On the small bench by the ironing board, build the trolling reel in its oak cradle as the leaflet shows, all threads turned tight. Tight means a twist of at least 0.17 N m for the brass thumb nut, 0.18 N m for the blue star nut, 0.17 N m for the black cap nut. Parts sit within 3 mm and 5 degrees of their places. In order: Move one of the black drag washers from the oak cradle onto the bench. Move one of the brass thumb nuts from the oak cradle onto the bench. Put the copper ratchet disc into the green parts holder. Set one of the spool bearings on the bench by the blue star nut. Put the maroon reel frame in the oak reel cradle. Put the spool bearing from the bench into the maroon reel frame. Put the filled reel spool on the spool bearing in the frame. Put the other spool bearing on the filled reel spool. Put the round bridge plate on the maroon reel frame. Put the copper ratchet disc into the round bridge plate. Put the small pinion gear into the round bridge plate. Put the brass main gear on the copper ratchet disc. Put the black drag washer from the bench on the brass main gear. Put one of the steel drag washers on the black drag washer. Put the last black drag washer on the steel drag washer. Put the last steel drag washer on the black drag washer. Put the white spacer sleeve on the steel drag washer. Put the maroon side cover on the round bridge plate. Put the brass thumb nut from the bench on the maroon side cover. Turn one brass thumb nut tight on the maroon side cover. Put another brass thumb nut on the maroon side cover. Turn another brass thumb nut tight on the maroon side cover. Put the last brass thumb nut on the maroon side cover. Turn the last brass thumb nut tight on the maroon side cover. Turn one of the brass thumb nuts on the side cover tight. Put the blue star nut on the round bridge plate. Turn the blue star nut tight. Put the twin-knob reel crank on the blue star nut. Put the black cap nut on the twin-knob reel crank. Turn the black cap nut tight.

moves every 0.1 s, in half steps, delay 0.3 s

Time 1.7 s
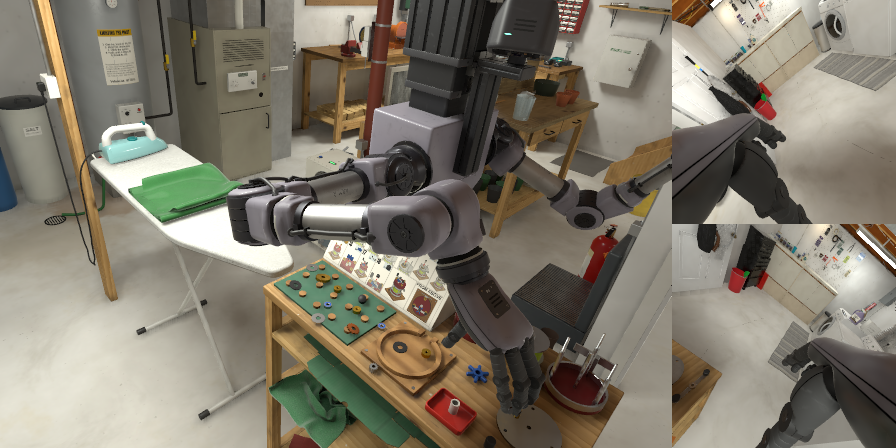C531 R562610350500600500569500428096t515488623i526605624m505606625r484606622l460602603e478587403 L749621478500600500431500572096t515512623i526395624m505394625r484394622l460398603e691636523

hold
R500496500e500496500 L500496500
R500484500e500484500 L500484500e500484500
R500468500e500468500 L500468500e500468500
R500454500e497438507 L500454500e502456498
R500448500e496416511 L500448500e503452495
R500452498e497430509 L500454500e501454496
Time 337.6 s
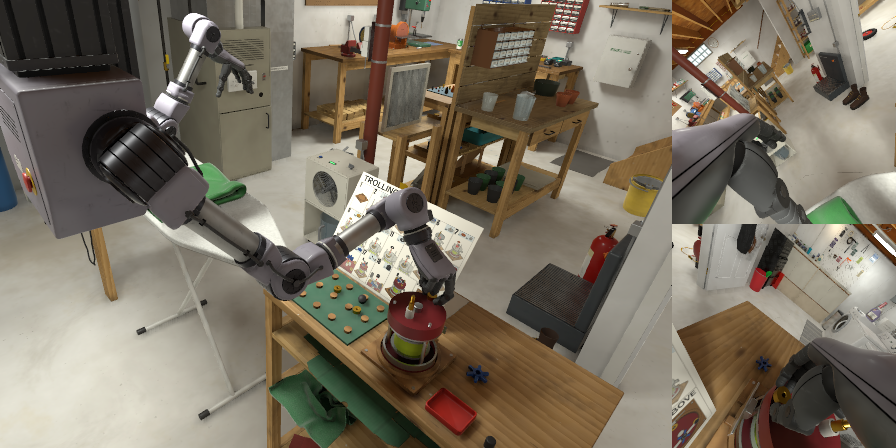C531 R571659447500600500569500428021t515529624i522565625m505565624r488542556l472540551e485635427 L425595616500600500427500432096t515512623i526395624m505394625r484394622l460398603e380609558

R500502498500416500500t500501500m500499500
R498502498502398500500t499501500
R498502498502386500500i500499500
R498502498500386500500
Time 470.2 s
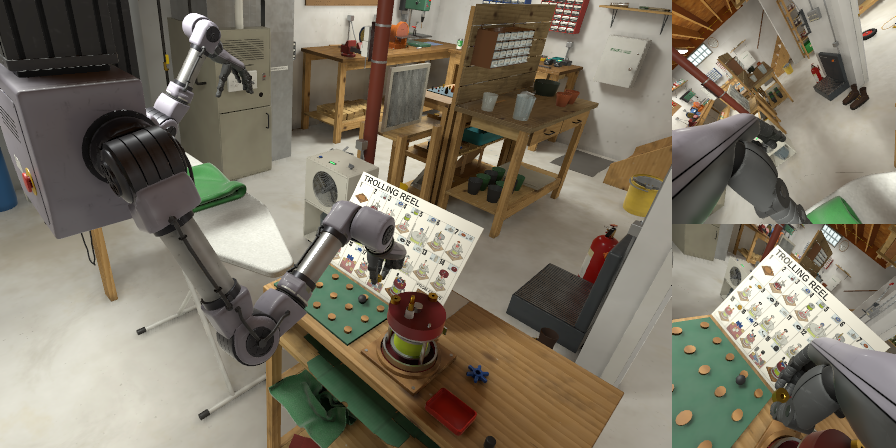C531 R540660463500600500546500589015t515530624i522560625m505560625r488543556l472540551e475645393 L425595616500600500427500432096t515512623i526395624m505394625r484394622l460398603e380609558

R518454485502462502500
R518456485502462502500
R518456485500462500500
R518456485500464500500
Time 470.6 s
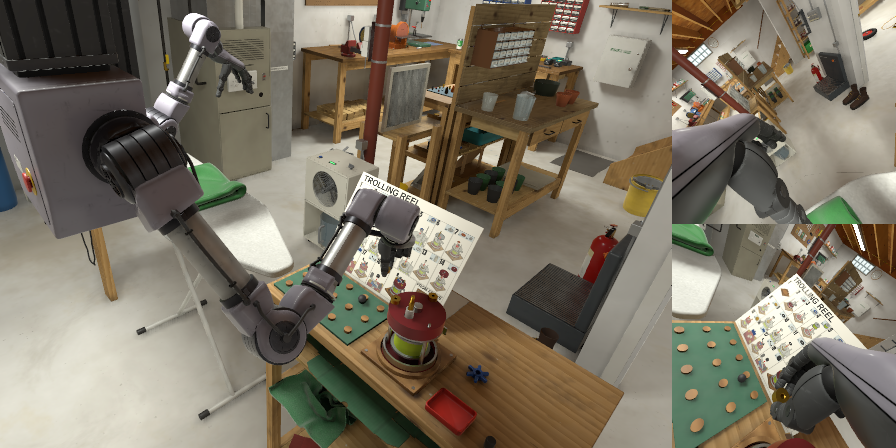C531 R544650460500600500519500598015t515530624i522560625m505560625r488543556l472540551e488635385 L425595616500600500427500432096t515512623i526395624m505394625r484394622l460398603e380609558

R512464488500470500500
R509474490500476502500t504520494i499491497
R503488495
R502496500500496500500
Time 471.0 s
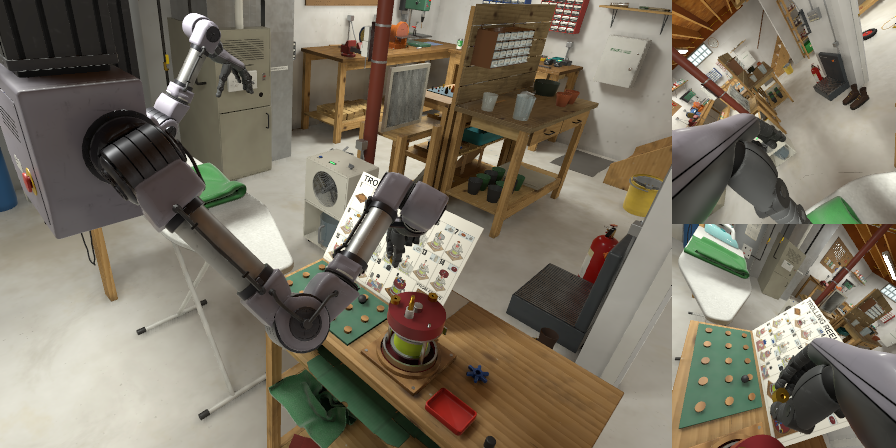C531 R547641457500600501491500600015t515530624i522560625m505560625r488543556l472540551e497627385 L425595616500600500427500432096t515512623i526395624m505394625r484394622l460398603e380609558

hold
hold
B500499500
Rt501520493 B496491500
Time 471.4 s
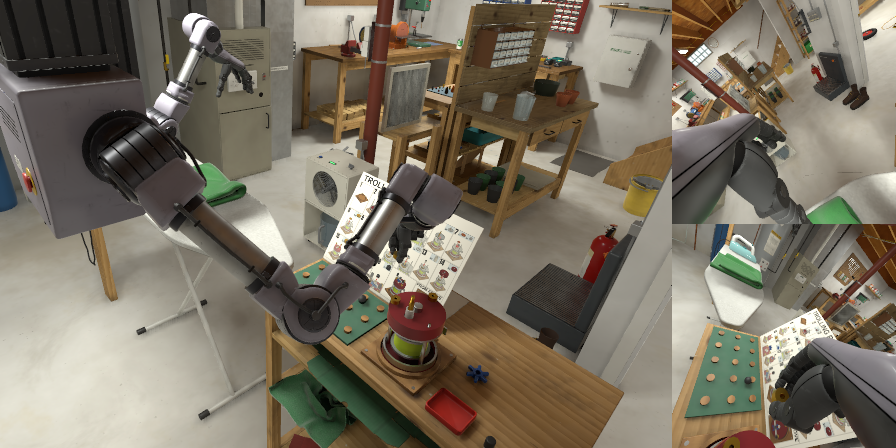C531 R548638455500600501480499598015t516530624i522560625m505559625r488543556l472540551e500624386 L425595616500600500427500432096t515512623i526395624m505394625r484394622l460398603e380609558

B491478500
B485463500
B481455500
B481454501
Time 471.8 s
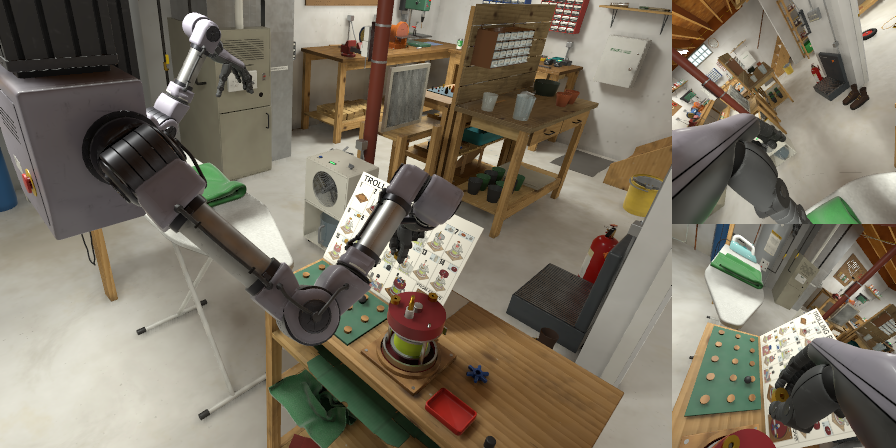C531 R549638454500600501480499598015t516530624i522560625m505559625r488543556l472540551e500624385 L425594614500600500427500432096t515512623i526395624m505394625r484394622l460398603e380609557

B484461501
B489474500
hold
R498500502
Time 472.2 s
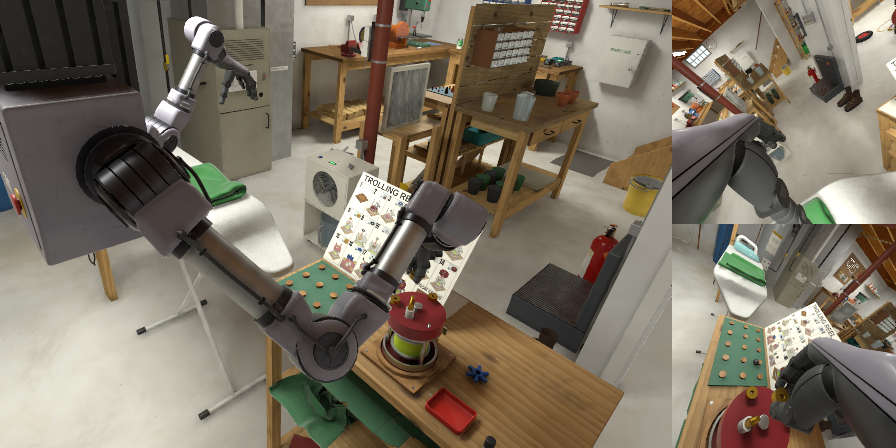C531 R556638435500600501480499598014t516530624i522560625m505559625r488543556l472540551e507624368 L432595595500600500427500431096t515512623i526395624m505394625r484394622l460398603e386609540

hold
hold
hold
hold
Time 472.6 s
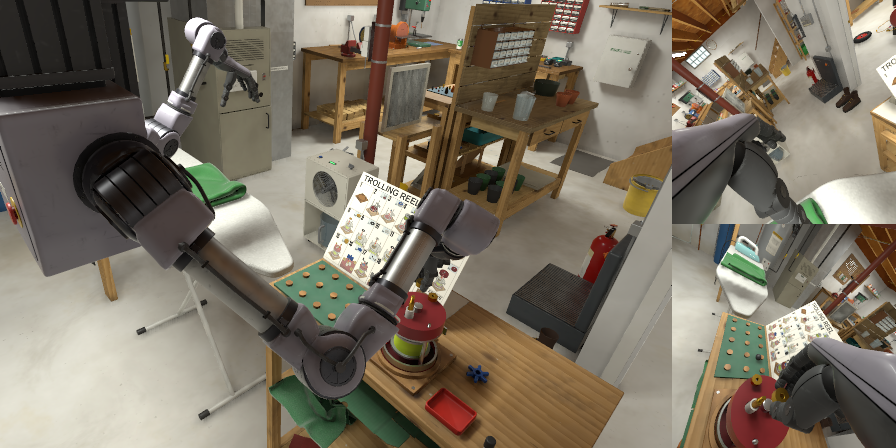C531 R558638431500600501480499598014t516530624i522560625m505559625r488543556l472540551e509624361 L434595591500600500427500432096t515512623i526395624m505394625r484394622l460398603e389610533

R516504487
R530512475
R535536468498500500500
R530562473
R518566485
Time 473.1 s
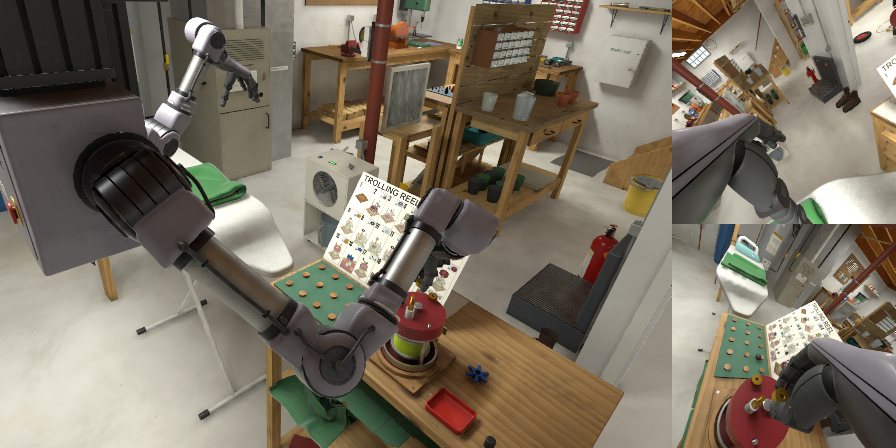C531 R559638430500600501480499598014t516530624i522560625m505559625r488543556l472540551e509623361 L434595591500600500427500432096t515512623i526395624m505394625r484394622l460398603e389609533

R507550495
R500528500
hold
R500500500
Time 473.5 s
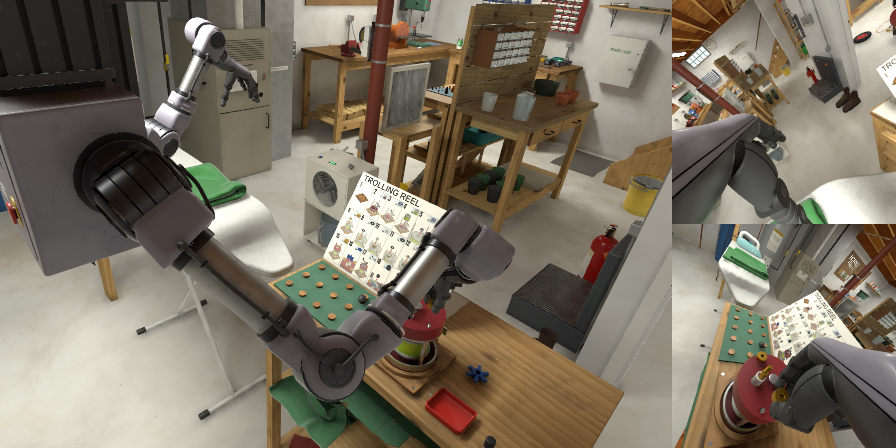C531 R565648425499600500480500598014t516530624i522560625m505559625r488543556l472540551e509624360 L434595591500600500427500432096t515512623i526395624m505394625r484394622l460398603e389609533

hold
hold
hold
hold
R500512500500498498500
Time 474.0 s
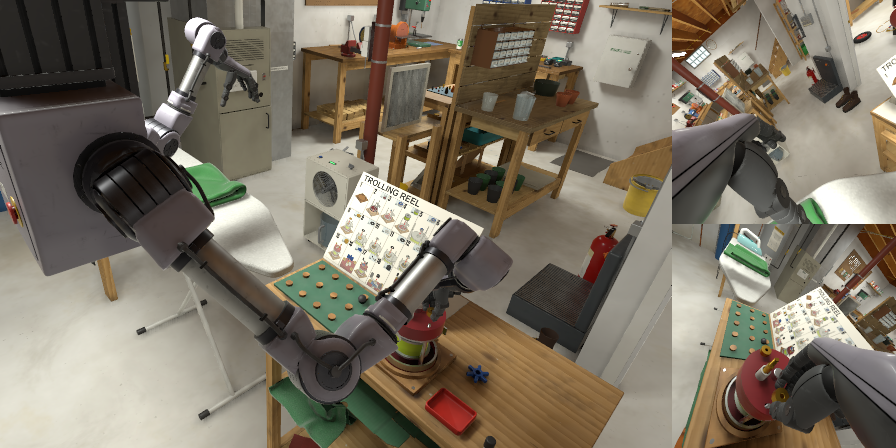C531 R565652425500600500480500598014t516530624i522560625m505559625r488543556l472540551e508625360 L434595591500600500427500432096t515512623i526395624m505394625r484394622l460398603e389609533

R500522498499498494500
R500526498499500494500
R500524498
R500520500500500498500
R500516500
hold
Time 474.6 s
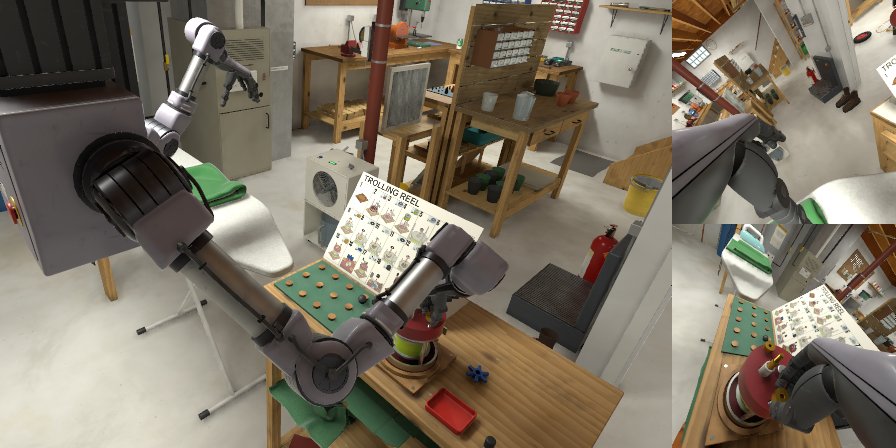C531 R565655424503600499480501598014t516530624i522560625m505559625r488543556l472540551e506626359 L434595591500600500427500432096t515512623i526395624m505394625r484394622l460398603e389609533

hold
hold
hold
Rt500520493i499492497m500489495
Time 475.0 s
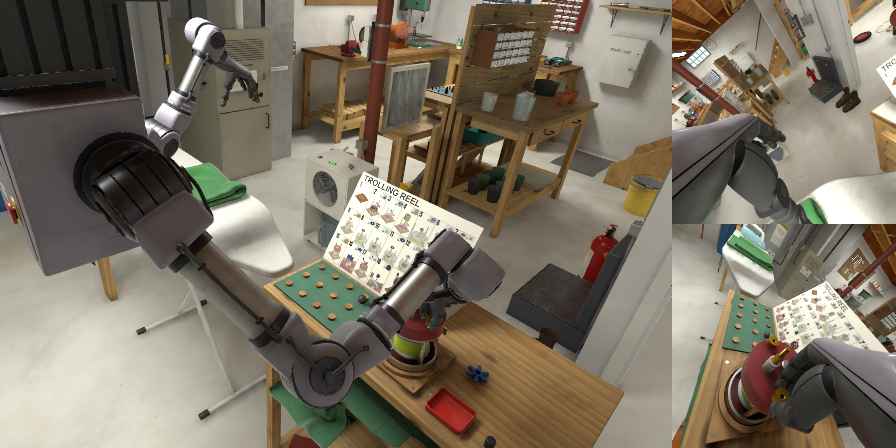C531 R565658424503600499480501598015t516530624i522560625m505559625r488543556l472540551e505628360 L434595591500600500427500432096t515512623i526395624m505394625r484394622l460398603e389609533

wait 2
R500502500500528500500
R500502500500562500500
R502504502500592500500
R502504502500610500500
R502502502500620498500t503520493
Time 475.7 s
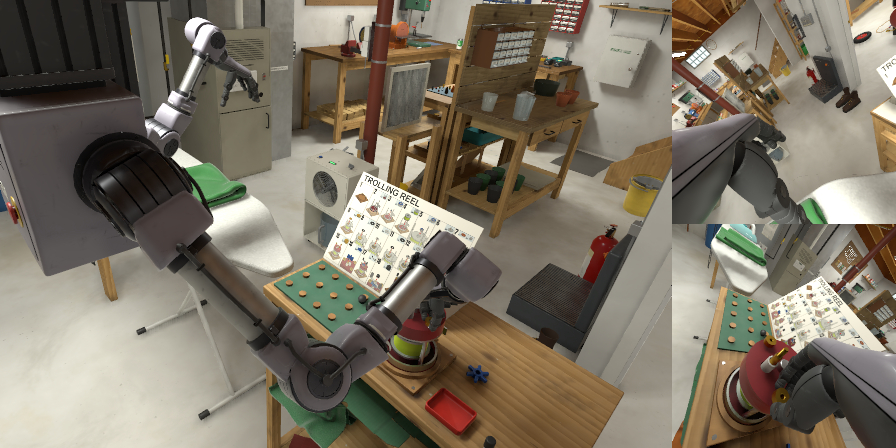C531 R565658424503600499492502600014t514530624i522560625m505559625r488543556l472540551e504628358 L434595591500600500427500432096t515512623i526395624m505394625r484394622l460398603e389609533

R502502502500622498500
R504502499500622498500
R504502499500620498500
R502502500500604498500
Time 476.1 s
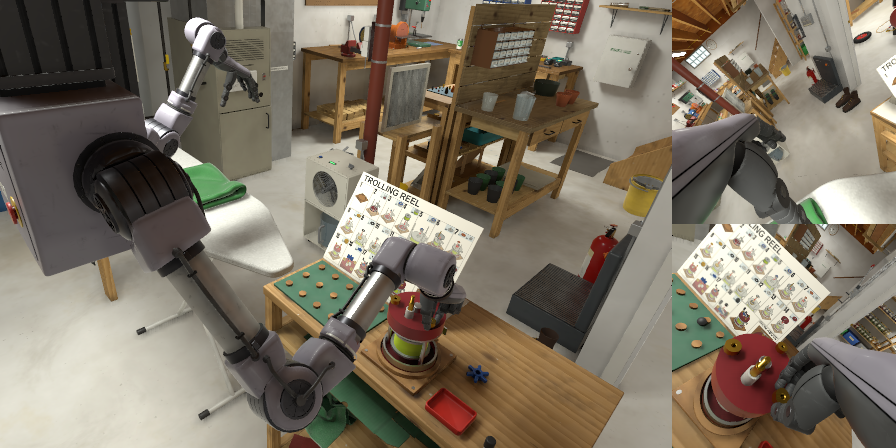C531 R565658424501600497565502576015t514530624i522560624m505559625r488543556l472540551e494636356 L434595591500600500427500432096t515512623i526395624m505394625r484394622l460398603e389609533

R500502500498580498500t502516496i500495499m500492497
R500502500498546500500t501506499i500498500m500497499
R500502500498518500500t500499500i500501500m500500499
Rm500500499
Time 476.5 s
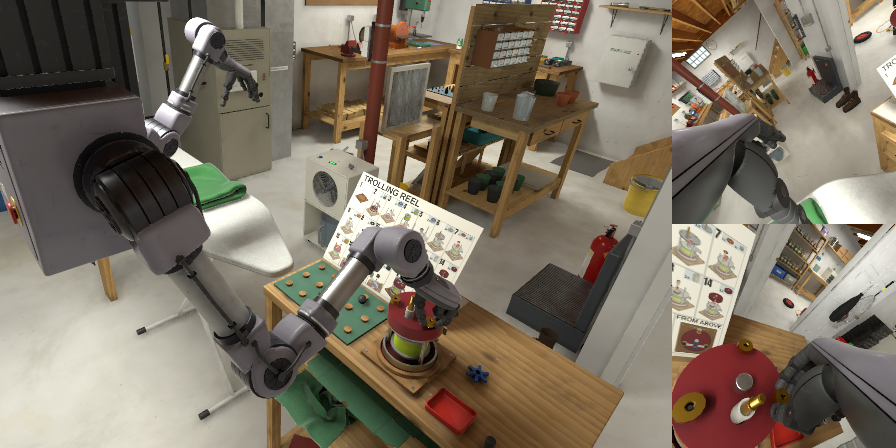C531 R566659424499600498600501508015t514530624i522559624m505559625r488543556l472540551e483646378 L434595591500600500427500432096t515512623i526395624m505394625r484394622l460398603e389610533

Rt500499500i500501500m500501500
Ri500501500
Rt501498500i500503500m500503500
Rt501498500i500503500
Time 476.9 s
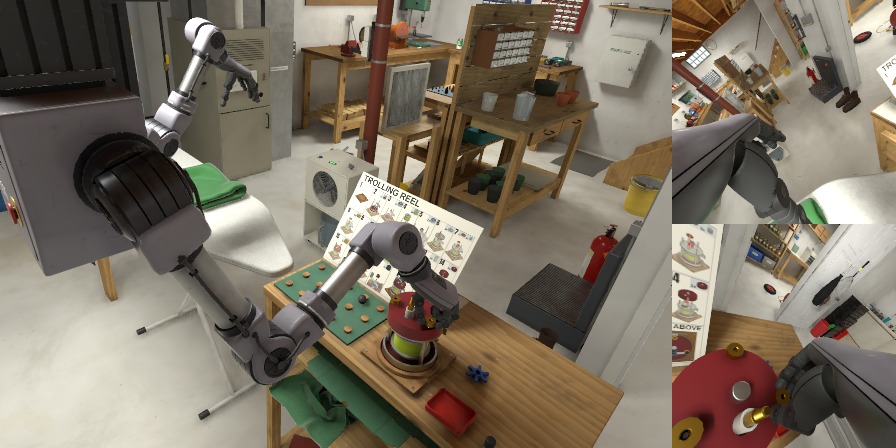C531 R566659424499600497600501495019t514527624i522561625m505561625r488543556l472540551e482647385 L434595591500600500427500432096t515512623i526395624m505394625r484394622l460398603e389610533

hold
Rt500500499i500502500m500503500r500499503l500499503
Rt500501500i500502500m500503500r500498506l500499504
Rr500498508l500499504
Rl500499504
Ri500501500r500499504l500499504
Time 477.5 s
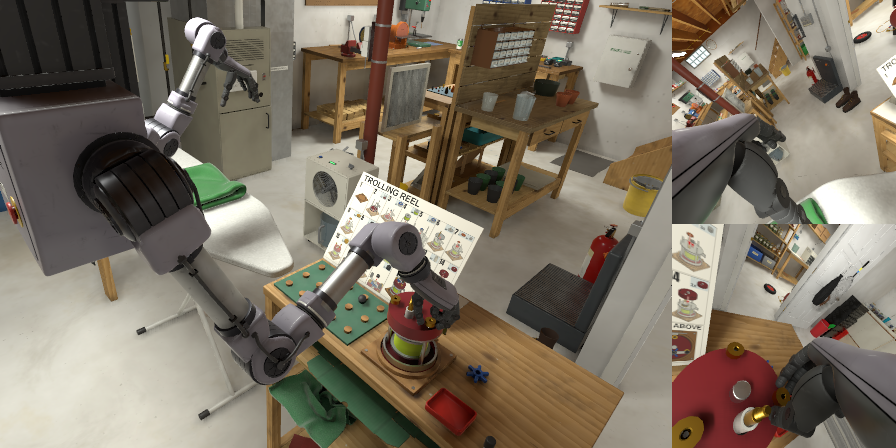C531 R566659424499600497600501495024t515526624i522565625m505565625r488542557l472540553e482647385 L434595591500600500427500432096t515512623i526395624m505394625r484394622l460398603e389609533

Rr500500503l500499504
R500500500500496500500r500500502
R500500500500472500500
R498500498502442500500
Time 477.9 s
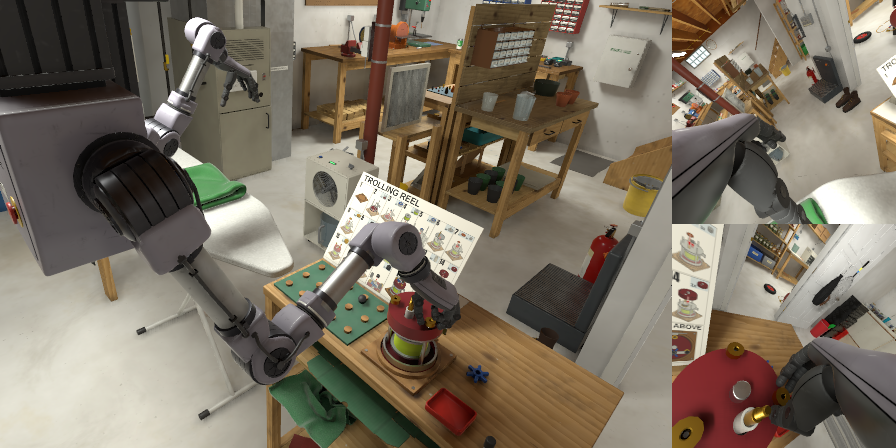C531 R566659424499600497600501495025t515526624i522566625m505566625r489540565l473538558e482647385 L434595591500600500427500432096t515512623i526395624m505394625r484394622l460398603e389609533

R497500496502410500500
R498498498502388500500
R498496498502380502500
R496496499505380503500
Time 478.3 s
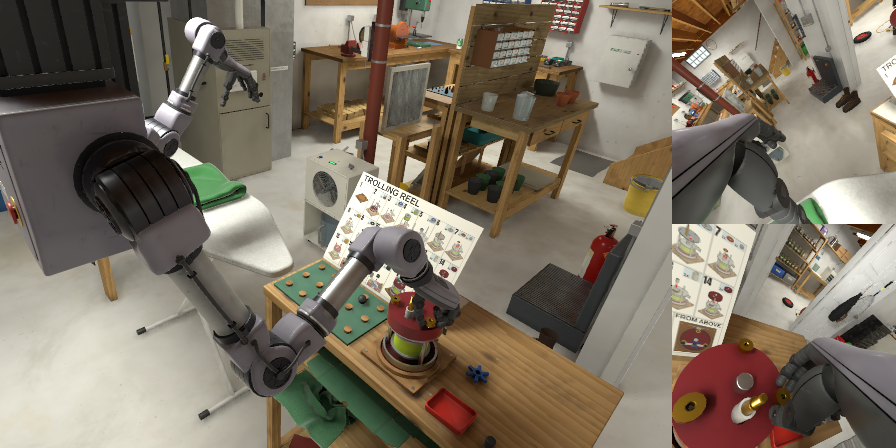C531 R566659424500600497597501522025t515526624i522567625m505566625r489540566l473538560e483646379 L434595591500600500427500432096t515512623i526395624m505394625r484394622l460398603e389609533

R497498496505380503500
R499496496505382503500t500502500m500499500
R502496498505396503500t500504500i500497500m500497500
R500496500505424503500
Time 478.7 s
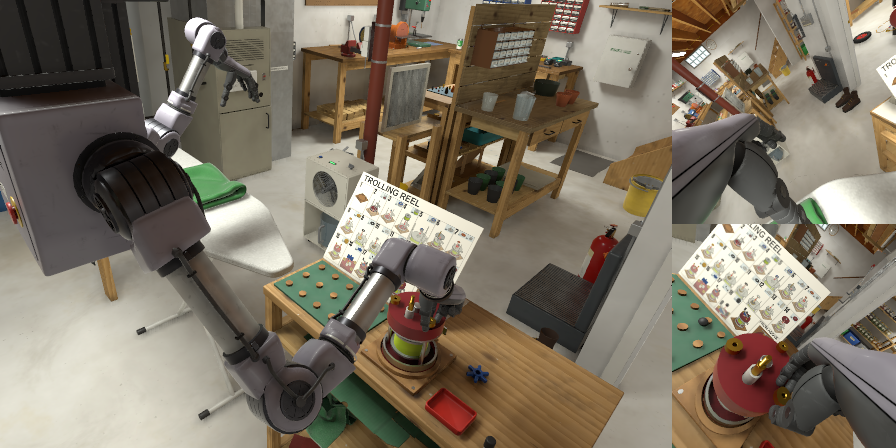C531 R565659424501600497547502588025t515526624i522567625m505566625r489540566l473538560e494636355 L434595591500600500427500432096t515512623i526395624m505394625r484394622l460398603e389609533

R498498500502482502500t500501500i500501500m500501500
R500500500500542502500t501506499i500499500m500498500r500500499l500500499
R500502500500588500500t501513496i500496499m500495498r500500497l500500497
R500502502500610500500t502517494i499492498m500492497
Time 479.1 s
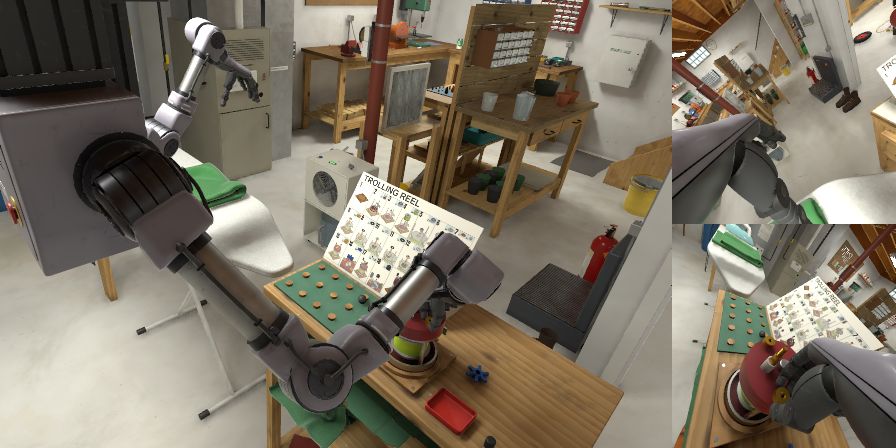C531 R565658424500600500486500599020t515529624i522564625m505564625r489540566l473538560e505627357 L434595591500600500427500432096t515512623i526395624m505394625r484394622l460398603e389609533

R499500504502620500500t502514495r500500497
R501498506502624498500t502513496m500494498r500500497l500500498
R501498504500624498500t502512497i500495499l500500498
R503498504500620498500t501509498i500497499m500496499
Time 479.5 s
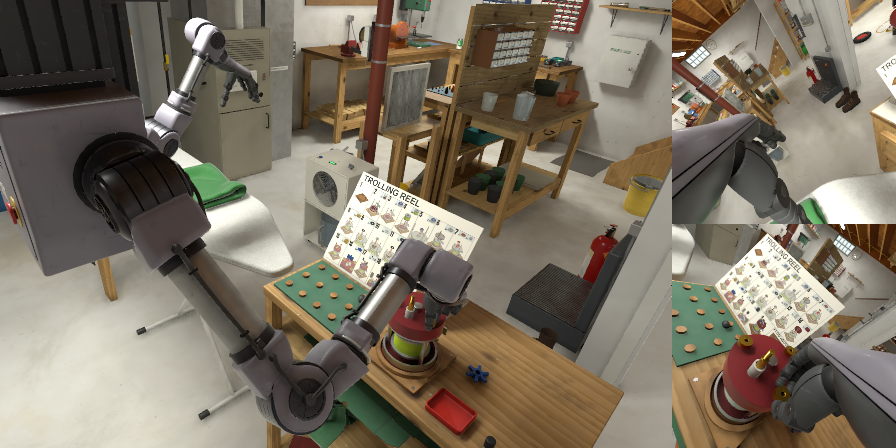C531 R565658424499600499546501589015t515533623i522563625m505563624r489540563l473538557e498631351 L434595591500600500427500432096t515512623i526395624m505394625r484394622l460398603e389609533

R503498504498602498500t501503499i500499500m500499500r500500501l500500501
R501498504498576498500t500501500i500501500m500501500
R500498502498518500500t500500499
R500500500498458500500i500502500m500501499r500500501
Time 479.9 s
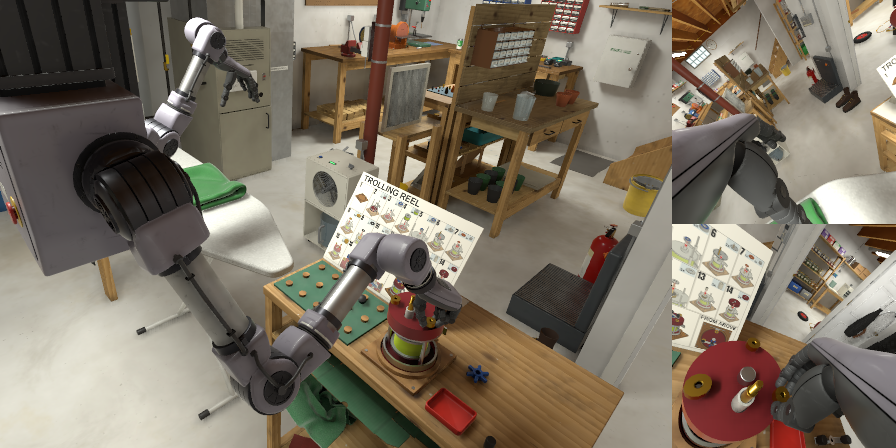C531 R565658424500600501597500523016t514531624i522563625m505562624r489540561l473538555e485645369 L434595591500600500427500432096t515512623i526395624m505394625r484394622l460398603e389610533

R502500498498414498500t501500499
R500500498500390500500i500501500
R498500498500380500500t500501500i500499500
R498498498502380502500i500499500
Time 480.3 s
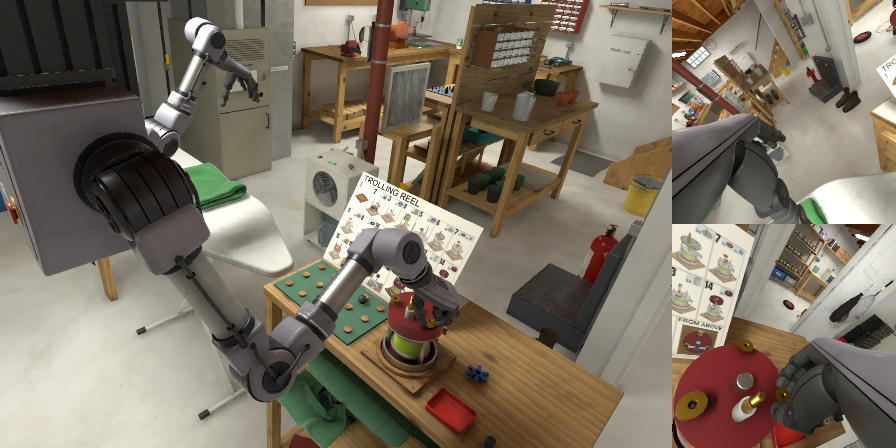C531 R565658424500600500597500523019t514530623i522564625m505564624r489540562l473538556e483646376 L434595591500600500427500432096t515512623i526395624m505394625r484394622l460398603e389609533

R500498498502376502500t500502500
R501496496502382502500t500497501i500501501m500503502r500500504l500500503
R502498498504398501500t500502500i500501500m500501501r500500503
R500498500504424501500t501512497i500495499m500495499r500500501l500500501
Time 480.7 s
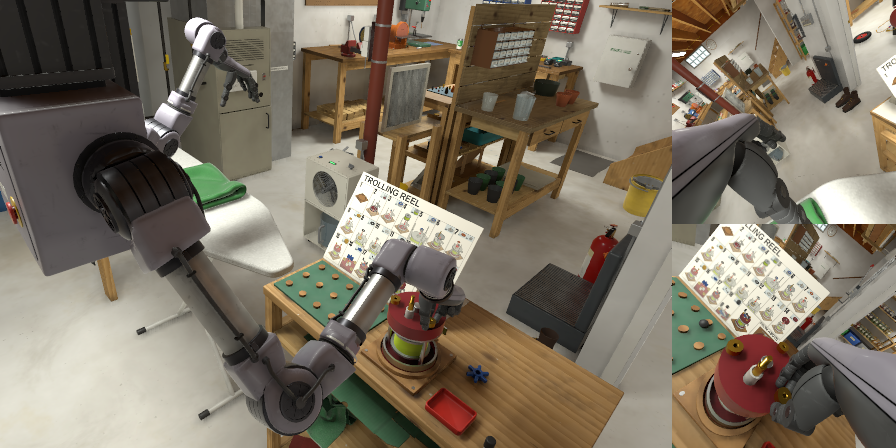C531 R565659424500600499547501588019t515530623i522564625m505564624r489540563l473538556e494635354 L434595591500600500427500432096t515512623i526395624m505394625r484394622l460398603e389609533

R500498500502482502500t502522493i499489497m500489496r500500497l500500497
R500498502500540500500t502521493m500490496l500500497
R498500502498588500500t502519494m500492497r500500497
R501500504500610500500t502516495i499493498m500493498r500500497l500500498
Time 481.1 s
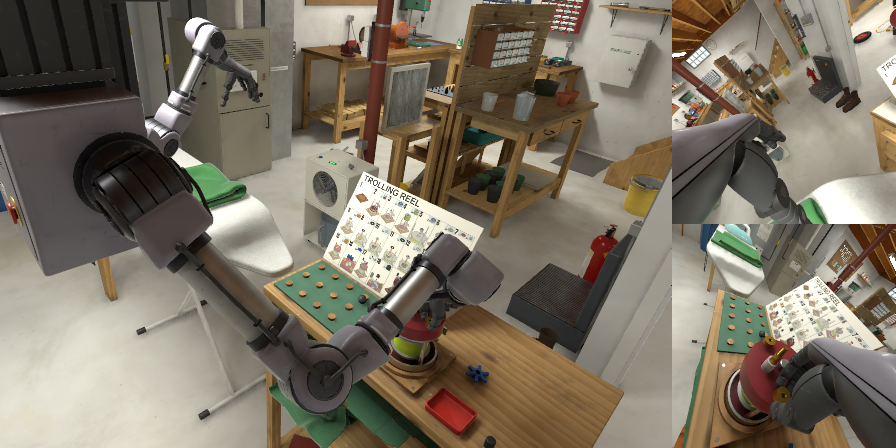C531 R565658424500600500486500599017t515532624i522563625m505564625r489540565l473538559e505627357 L434595591500600500427500432096t515512623i526395624m505394625r484394622l460398603e389609533

R501500504502620500500t502513496i500494498m500494498l500500498
R501500504502622498500t502511497i500495499m500496499r500500497l500500498
R503500504500622498500t501509498i500497499m500497499r500501497l500501498
R502500502498618500500t501506498i500498499m500498499r500500498
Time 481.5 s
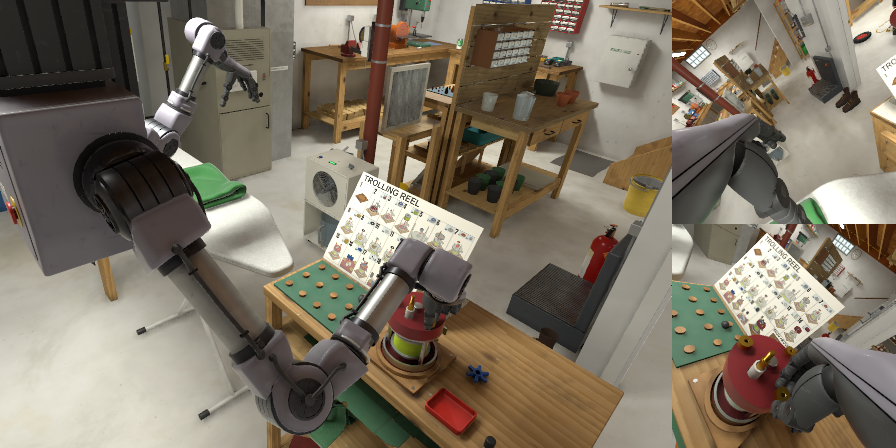C531 R565658424499600500547501588015t515532624i522562625m505563625r489540561l473538555e498631351 L434595591500600500427500432096t515512623i526395624m505394625r484394622l460398603e389609533

R502500502498600500500t500502500i500499500m500499500r500500501l500500501
R500500502498574498500t500501500i500501500m500501500
R500500500496518499500t500500499r500500502
R500502500496460501500i500501500m500501500
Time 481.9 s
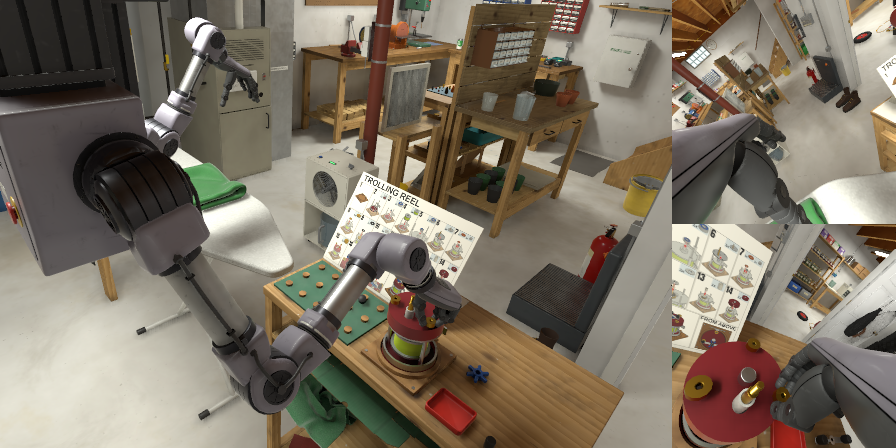C531 R565658424499600501597500523016t515531624i522562625m505563625r488541558l473539553e485645370 L434595591500600500427500432096t515512623i526395624m505394625r484394622l460398603e389610533

R500502498498414500500t501500500i500501500m500501500
R500500498500390500500t500499500i500502500
R497500496500380500500
R498500498500378502500i500501500
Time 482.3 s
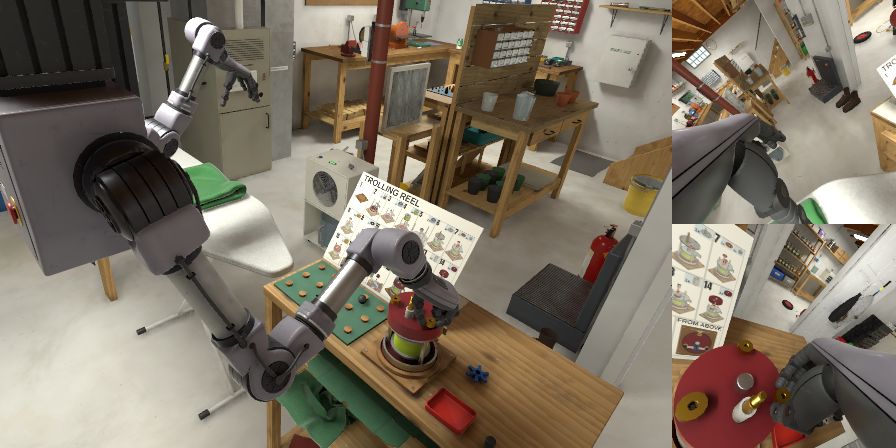C531 R565658425500600500597500523019t515530624i522563625m505564625r489541560l473538555e483647377 L434595591500600500427500432096t515512623i526395624m505394625r484394622l460398603e389609533

R500500498500378502500
R502496498502380502500m500499500r500499506l500499505
R502496498504398501500t500501500i500501500
R500496500504424501500t501508499i500497500m500496499r500500503l500500503
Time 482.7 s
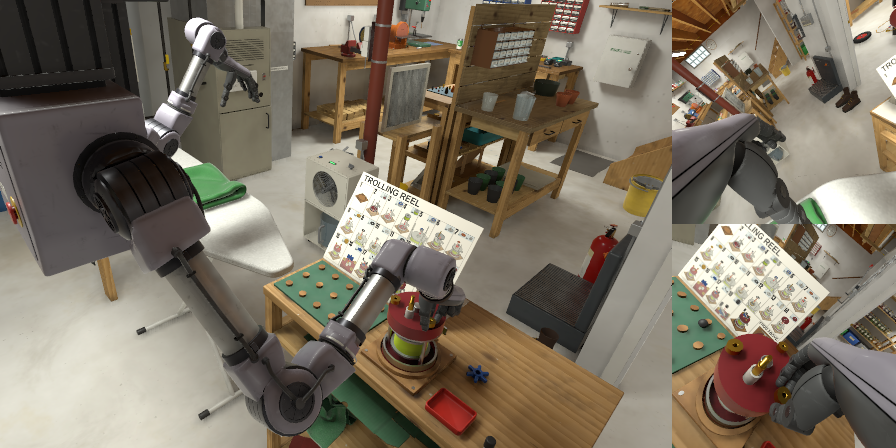C531 R565659424500600498547501588021t515529624i522565625m505565625r489541560l473538555e494635354 L434595591500600500427500432096t515512623i526395624m505394625r484394622l460398603e389609533

R498500500502480502500t500501500i500498500m500498500r500501502l500500501
R500500502500540502500t500504499m500498499r500501500
R498502500498586502500t501511497i500497499m500496498r500501498l500500498
R498502502500610500500t502514496i500496498m500494497r500500497
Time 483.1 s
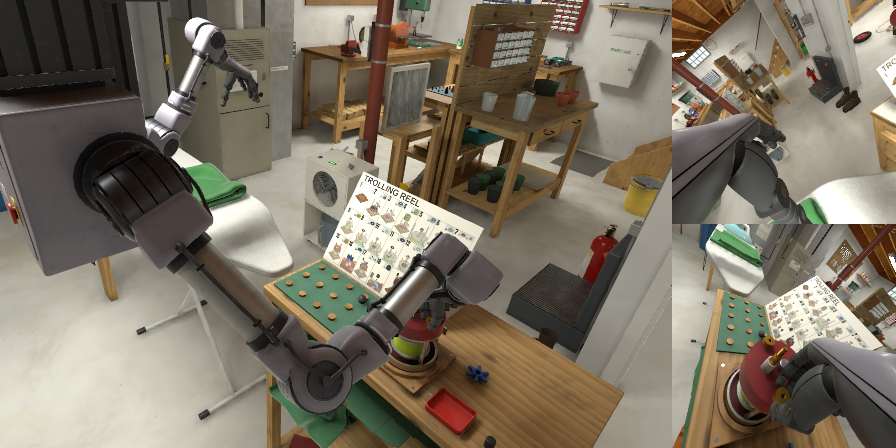C531 R565658424501600500486500599018t515530624i522564625m505563625r489540565l473537559e504627357 L434595591500600500427500432096t515512623i526395624m505394625r484394622l460398603e389609533

R499502504502620500500t502512497r500500497
R501500504502620500500t502512497i500494499m500493498r500500497l500500498
R501500504500622498500l500500498
R503500504500620498500t501509497i500496499m500495498
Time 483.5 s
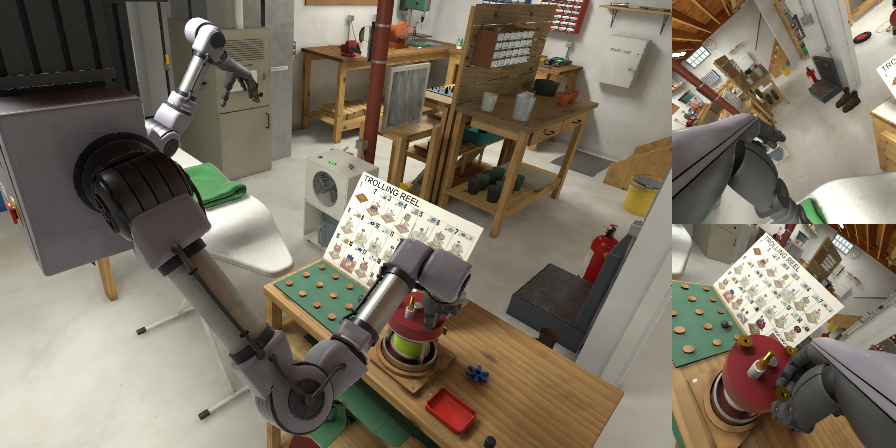C531 R565659424500600499547501588016t515532624i522563624m505563624r489541563l473537557e498631351 L434595591500600500427500432096t515512623i526395624m505394625r484394622l460398603e389609533

R500500502498604500500t500503499i500499499m500499499r500500501l500500501
R500500502498580500500t500500499i500501500m500501500
R500500502498548498500t500499500i500501500m500501500
Ri500501500m500501500r500500501
